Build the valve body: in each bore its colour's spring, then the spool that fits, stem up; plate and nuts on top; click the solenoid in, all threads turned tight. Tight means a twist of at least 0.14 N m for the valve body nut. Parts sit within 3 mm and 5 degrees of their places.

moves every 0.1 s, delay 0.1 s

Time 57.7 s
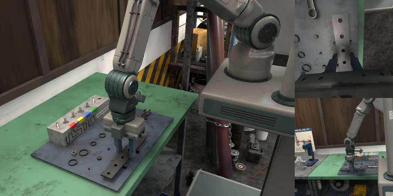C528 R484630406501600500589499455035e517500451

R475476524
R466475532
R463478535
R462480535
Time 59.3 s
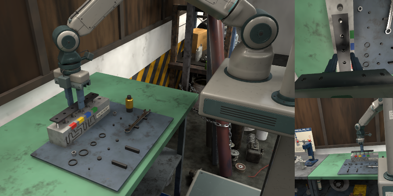C528 R440611446500600500589500455035e509506480

R502500500
R502501500
R501503500
R500504500
R501505500
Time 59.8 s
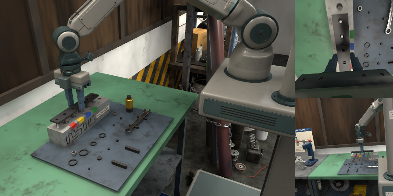C528 R440612445500600500589500455035e509506480

R502506501
R502508501
R501509501
R501509501
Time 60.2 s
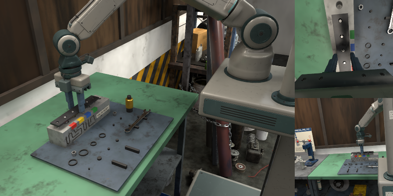C528 R440615445500600500589500455035e508508479

R501506501
R502503501
hold
hold
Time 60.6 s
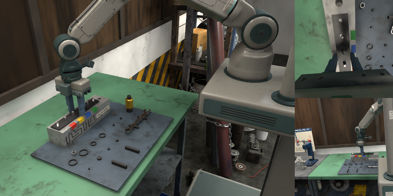C528 R440618445500600500589500455035e507510479

hold
R501500501500500500510
R501500501500500500509
hold
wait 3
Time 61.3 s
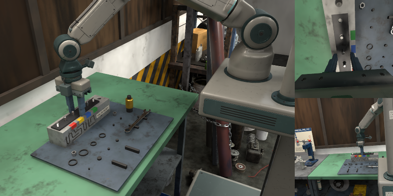C528 R440618445500600500589500455044e507510479

hold
hold
R501496501500499500500
R501487500500498500500
R502480494500488500500
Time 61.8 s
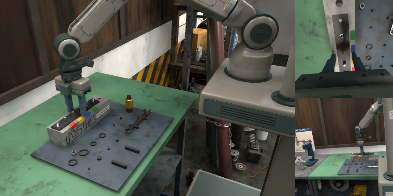C528 R440617445500600500590500456044e507509479

R503479484499471500500
R504484477499458500500
R504493474499453500500
R505501473500452500500
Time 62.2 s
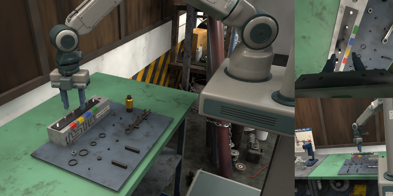C528 R441609438501600500600499500044e509507479

R505506473500452500500
R504508473499452501500
R504511474499452500500
R505513474499452500500
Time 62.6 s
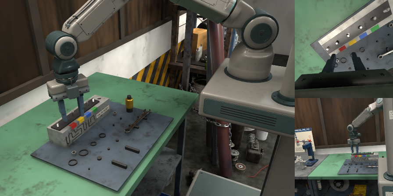C528 R442611426500600500576500565044e506511477

R505515473499452500500e488533481
R505518474499453501500
R504521475499455501500
R504521479499463500500
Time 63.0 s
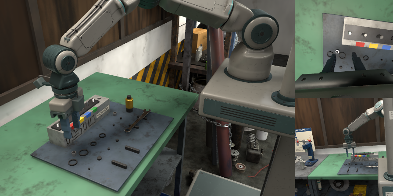C528 R444618414500600500517500599044e503520474

R503520487500476500500
R502514494500487500500
R502506499
hold
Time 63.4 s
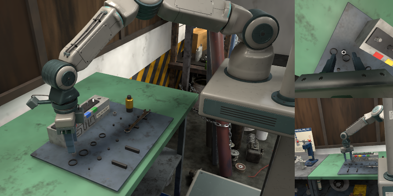C528 R444625409501600500485500599044e501528469

hold
hold
hold
R501504501499498501475
R500508501499496501500
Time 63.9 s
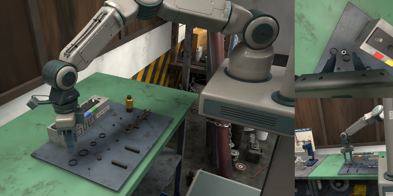C528 R444625409501600500485500599044e501528470

R500513501500495500500
R500515501500495500500
R501514501500497500500
R502510502
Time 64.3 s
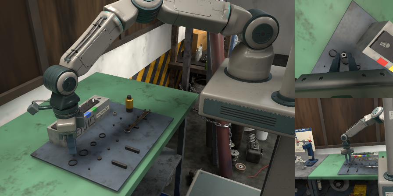C528 R444630409500600500479500598019e500531469

hold
hold
hold
R501500501500500500481
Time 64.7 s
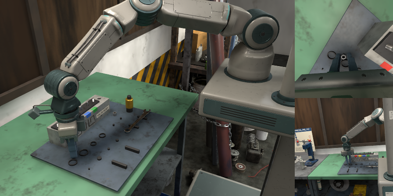C528 R444632409501600500478500598019e500533469

hold
hold
hold
R501496501
